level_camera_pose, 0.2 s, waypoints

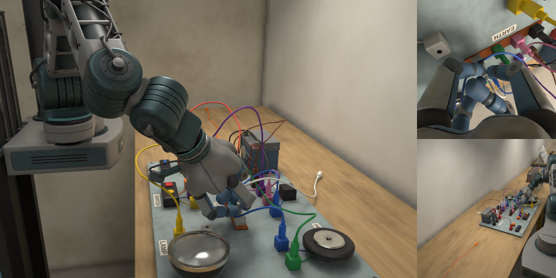R 59 330 618, 49 78 39, 62 -63 47, 0, tips 0 -20 157, 14 0 157, 0 -23 109, -14 0 157. Base. Camera 1247, 0 32 95, 100 -1 0
R515582404549578539562437547000t500500500i500500500m500500500r500500500 B500500500

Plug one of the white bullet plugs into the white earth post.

R515584405549578540562437547000t500499501i509500499r491500499
